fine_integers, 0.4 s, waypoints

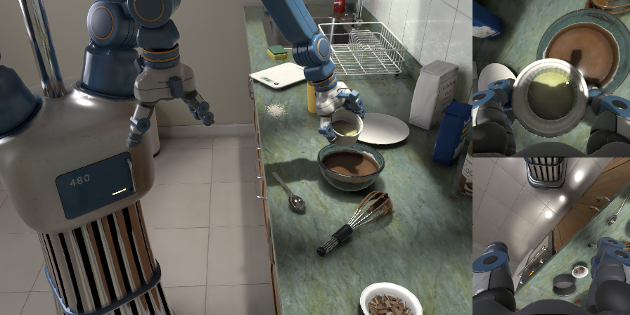R 441 76 331, 0 0 -100, 0 100 0, 115, tips 0 -72 116, 15 70 117, -15 70 117. L 408 589 141, 29 31 -91, 15 -95 -27, 80, tips 0 51 116, 16 -52 117, -15 -51 118. Camera 1100 -250 720, -69 49 -54, 59 80 -3
44148,7642,33126,2,-31412,1,11460,0,-7162,11576,1530,7044,11744,-1530,7044,11744,40801,58854,14143,-28028,-1485,-4543,7976,0,5103,11571,1555,-5203,11737,-1495,-5061,11768

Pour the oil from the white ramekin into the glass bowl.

44107,7634,33143,2,-31412,-2,11460,0,-7162,11576,1530,7043,11744,-1530,7043,11744,41793,58611,14319,-27652,-1200,-3195,6502,0,3664,11484,1521,-3947,11728,-1374,-3863,11750
